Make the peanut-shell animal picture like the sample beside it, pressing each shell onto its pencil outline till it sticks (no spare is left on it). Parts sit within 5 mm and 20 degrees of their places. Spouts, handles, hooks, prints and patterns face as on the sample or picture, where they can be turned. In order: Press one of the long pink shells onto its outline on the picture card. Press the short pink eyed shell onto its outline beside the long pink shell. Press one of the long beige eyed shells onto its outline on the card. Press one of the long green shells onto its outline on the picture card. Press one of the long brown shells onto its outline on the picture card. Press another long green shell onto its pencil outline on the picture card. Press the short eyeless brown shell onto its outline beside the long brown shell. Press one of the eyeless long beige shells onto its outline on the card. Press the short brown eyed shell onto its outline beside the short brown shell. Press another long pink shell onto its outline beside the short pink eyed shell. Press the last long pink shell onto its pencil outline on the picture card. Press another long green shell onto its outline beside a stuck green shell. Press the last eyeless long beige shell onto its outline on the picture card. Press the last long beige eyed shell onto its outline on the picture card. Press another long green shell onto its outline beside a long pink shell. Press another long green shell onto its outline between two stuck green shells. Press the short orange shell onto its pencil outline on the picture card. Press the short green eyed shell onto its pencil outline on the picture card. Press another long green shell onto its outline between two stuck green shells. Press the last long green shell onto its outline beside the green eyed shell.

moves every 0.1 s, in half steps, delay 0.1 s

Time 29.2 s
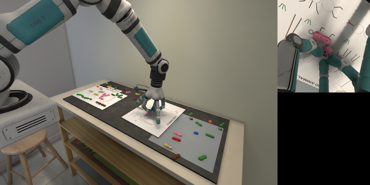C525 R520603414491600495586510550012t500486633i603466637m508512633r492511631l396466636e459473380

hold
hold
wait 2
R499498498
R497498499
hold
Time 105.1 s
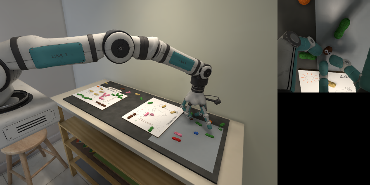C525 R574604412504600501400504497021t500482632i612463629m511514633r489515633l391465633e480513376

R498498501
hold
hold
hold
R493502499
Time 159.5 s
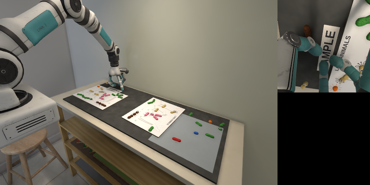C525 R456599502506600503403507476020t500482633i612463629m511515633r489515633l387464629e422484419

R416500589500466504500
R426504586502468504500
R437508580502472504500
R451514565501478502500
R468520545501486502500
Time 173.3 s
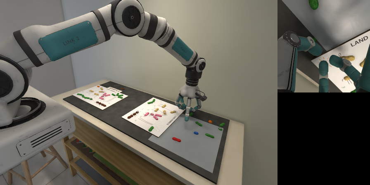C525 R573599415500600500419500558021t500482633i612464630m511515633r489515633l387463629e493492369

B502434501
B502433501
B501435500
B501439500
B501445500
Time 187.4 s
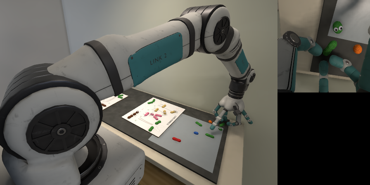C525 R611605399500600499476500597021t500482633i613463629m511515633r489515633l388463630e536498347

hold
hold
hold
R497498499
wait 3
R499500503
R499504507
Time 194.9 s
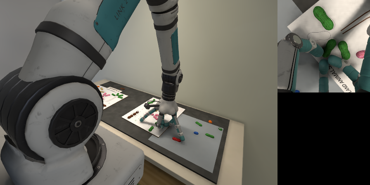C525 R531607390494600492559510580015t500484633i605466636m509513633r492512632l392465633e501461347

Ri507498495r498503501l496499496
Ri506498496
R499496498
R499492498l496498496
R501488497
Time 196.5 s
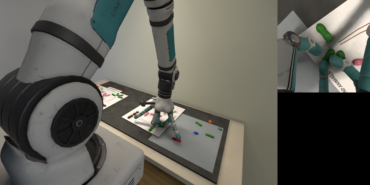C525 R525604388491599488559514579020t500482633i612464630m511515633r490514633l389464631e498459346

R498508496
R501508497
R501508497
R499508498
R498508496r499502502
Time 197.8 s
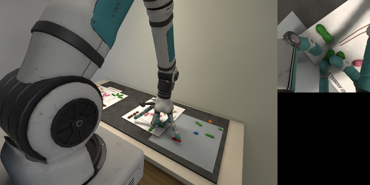C525 R526603388492599489559514579022t500482633i612464630m510516634r489517635l389464631e498458346

R568474515504514498500m500499499r500498498
R595482523505520497500m500498499
R608492527504522495500
R613496527504522495500
R614498529506522494500
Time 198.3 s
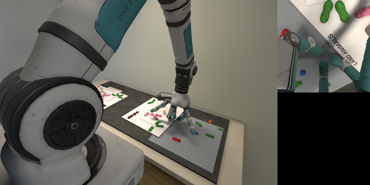C525 R551599395493600493572510568021t500482633i612464630m510515633r489515633l389464631e508464345

R614498529505524493500
R614500529505524493500
R614500529505522493500
R610506526503522494500
R600514525503522494500
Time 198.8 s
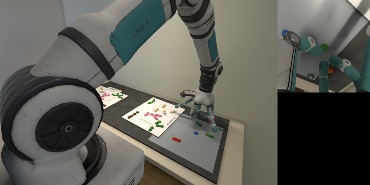C525 R582600403497600498586503551020t500482633i612464630m510515633r489515633l389464631e522478348

R575522521503516494500
R545524512503510496500
R521514505
hold
hold
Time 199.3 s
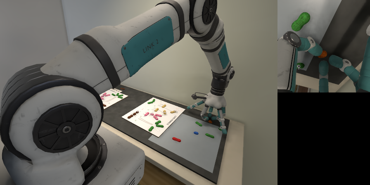C525 R594605406499600500590501544020t500482633i612464630m510515633r489515633l389464631e528488350

hold
hold
hold
R497498499
hold
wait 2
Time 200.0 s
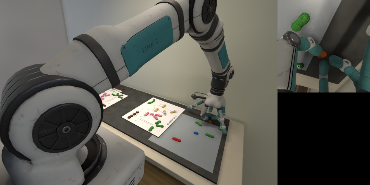C525 R593605406499600500590501544020t500482633i612464630m510515633r489515633l389464631e528488350

R502502499500498500500
R507506501500496500500
R509508500500494500500
R508508498
R504510498502498499500
R502512499502498499500
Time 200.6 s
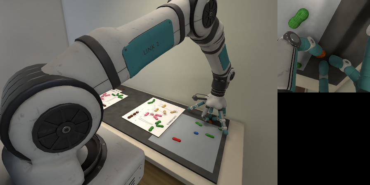C525 R595607406499600500588501547020t500482633i612464630m510515633r489515633l389464631e529491351

R499510498
R499506498
R499502498
hold
hold
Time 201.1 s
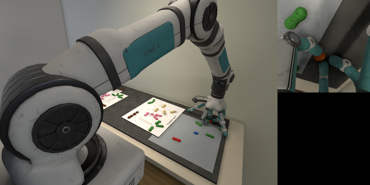C525 R596609407500600500588500547020t500482633i612464630m510514633r490514633l389464631e529492351

Rr501499500
hold
R499500498
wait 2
Rt500504500i501500499m498497500r502497500l498499498
R498500496t500505500m497496500r503496500
Rt500503500m499498500r501498500
Rt500501499i500500499m499498499r501498499l500500499
Ri499500501l501500501
Rt500502499i499500501m499498499r502497499l502501502
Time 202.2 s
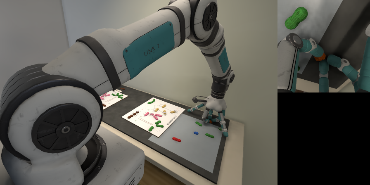C525 R595609406500600500588500548014t500485633i610465632m508511632r491513633l390464632e529491351

R499500498i499500500l501500501
hold
hold
R499492498i496501503r501497498l501501501
R497482499
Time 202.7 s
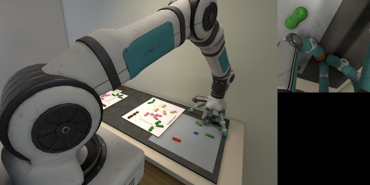C525 R596609406500600500588500547012t500485633i608465633m507510632r492512633l391464633e529491351

R488464507500506500500
R472454520498516501500
R448460538497532504500
R425474555497544506500
R414488563499550507500
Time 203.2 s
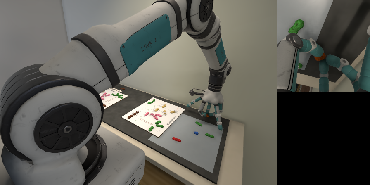C525 R587600412498600499595502532012t500485633i604466636m507510632r492512633l392465634e523486353

R410498565499552507500
R414504563499552507500
R419510560501548506500
R440518544501536506500
R464520526502522504500
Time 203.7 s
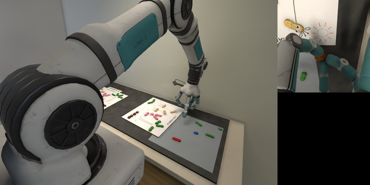C525 R565601430492600501599508486012t500485633i604466636m507510632r492512633l392465634e515487361

R485512510501510502500
hold
hold
R501498497
hold
hold
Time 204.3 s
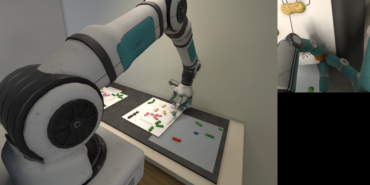C525 R562604433491600501597509480012t500485633i604466636m507510632r492512633l392465634e515488362

hold
R501496497
hold
R501498497
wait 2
R504504500500504500500
R507510501500506500500
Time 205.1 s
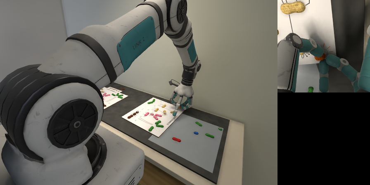C525 R562604433491600502597509479012t500485633i604466636m507510632r492512633l392465634e515488362

R506512499
R502510499
R499506498
R499502498
hold
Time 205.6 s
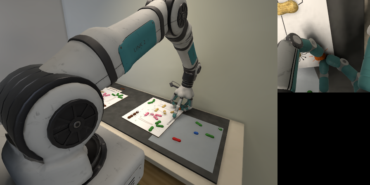C525 R563607433491600502597509477012t500485633i604466636m507510632r492512633l392465634e516490363

hold
Rr500497499
Rt500501500r500499500
Rt500499500r500501500
Rm501501500r500501500
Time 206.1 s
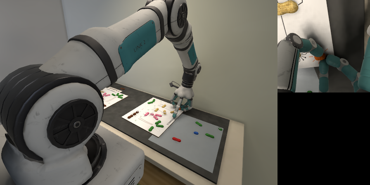C525 R563607433491600502597509477012t500485634i604466636m507510632r491512634l392465634e516490363

R501498497t500498500r499501500
Rt500497500i503499498m503504501r498503500l498499499
hold
hold
Rm501501500
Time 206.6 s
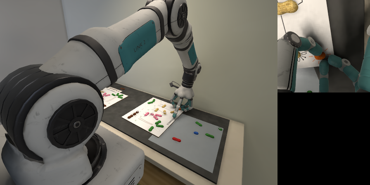C525 R563607433491600502597509477019t500482633i607465634m510513632r490515633l391465633e516490363

R499494498
R499492498
R501490497i502500498l498499498
R498488496501500502500t500500499i504499497m500501500r500499499l497499497
R494486497503500505500i505499496l496499496
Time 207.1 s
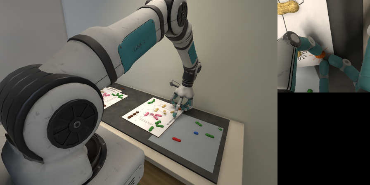C525 R563605433490600502597510477020t500482633i608465633m510513632r490515633l391465633e516489362

R491486496502500508500
R488492495501500506500i502499498
R488498495l498499498
hold
hold
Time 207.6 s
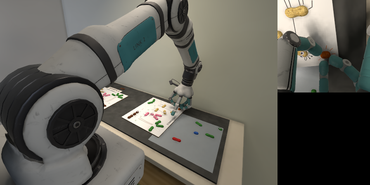C525 R560604432487599503596514477020t500482632i611464630m510514632r489515632l391465633e515488362

Rl496499496
hold
R499498498
R495500498l498499498
R492500498
R492504498
R494506497l496499496
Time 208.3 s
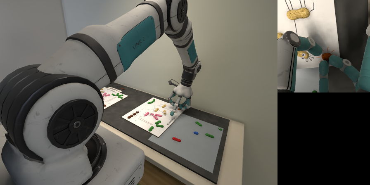C525 R559604433487599503596514477020t500482632i611464631m510514632r489515632l392465633e515487362

R496508497
R499506498
R499508498r500500501l498499498
R499508498
Rr500501502
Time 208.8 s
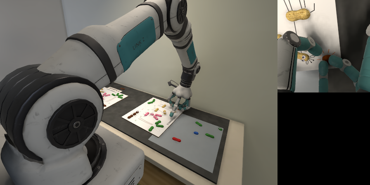C525 R559606433487599503596513477018t500482632i611464631m510513631r489513631l391465633e515488362

Rm501502502r500502503l496499496
hold
Rm501503503r500503504
hold
R498498496
R500488496m501503503r500504504
R510478485500500500500m501503502
R526468472m500501500
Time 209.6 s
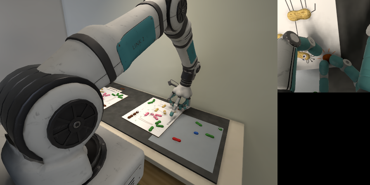C525 R559604432487599503596513477022t500482632i611464631m511516634r490516634l391465633e515486361

R549470448500498496500m500499499r500499499
R571480425499496494500r500498498
R581490415498496492500
R585496413498496492500
R586498412498496492500
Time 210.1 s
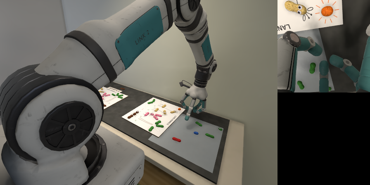C525 R577599413492600502598508480021t500482632i611464631m511515633r490515633l391465633e521481352

R585500410498496492500
R583506414498496492500
R575514420498496492500
R557522442498498492500
R534524463
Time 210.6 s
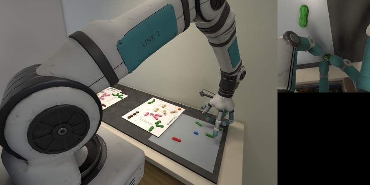C525 R598602392499600500599501483021t500482632i611464631m511515633r490515633l391465633e530483343

R515516482
hold
hold
hold
hold
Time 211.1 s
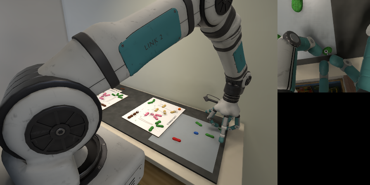C525 R600605390500600500599500483021t500482632i611464631m511515633r490515633l391465633e531484342

hold
R497498499
R496498500
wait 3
R503502496
R506504494500504500500
